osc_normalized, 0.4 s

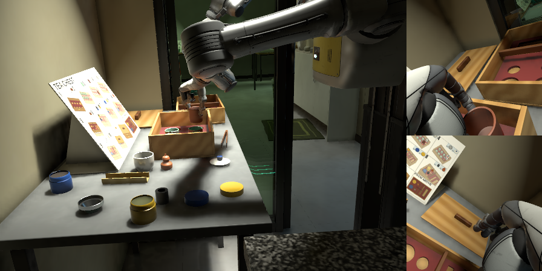R 487 -492 284, 0 0 -100, 100 0 0, 104, tips 9 -10 133, 25 112 135, 7 113 135, -11 113 131. L 519 -236 96, -1 -24 -97, -71 69 -16, 31, tips 13 -16 134, 16 -79 135, 7 -48 67, -11 -47 60. Base. Camera 490 986 372, 0 -95 -30, -100 2 -5

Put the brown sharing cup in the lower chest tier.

[0.000, 0.002, 0.001, 0.000, 0.000, 0.000, -1.00, 0.000, 0.000, 0.000, 0.000, 0.000, 0.000, 0.000, 0.000, 0.000, 0.000, 0.000, 0.000, 0.000, -0.005, -0.038, 0.000, 0.000, 0.000, 0.70, 0.000, 0.000, 0.000, 0.000, 0.000, 0.000, 0.000, 0.000, 0.000, 0.000, 0.000, 0.000, 0.000, 0.000, 0.000]
